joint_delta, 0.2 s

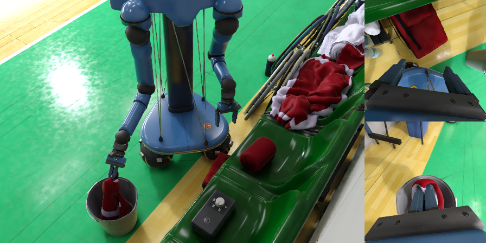R joints 29 -8 90 0 -31 166, 494 -444 428, 69 -38 -62, -34 -92 18, 8. L joints 0 -35 140 4 -87 -166, 287 200 525, 31 -7 -95, 22 -97 14, 94. Torso joints 346. Camera 1536 -186 1997, -66 8 -75, 14 99 -2

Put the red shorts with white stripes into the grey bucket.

R500497512499492501497 L500501508500490501500 T475
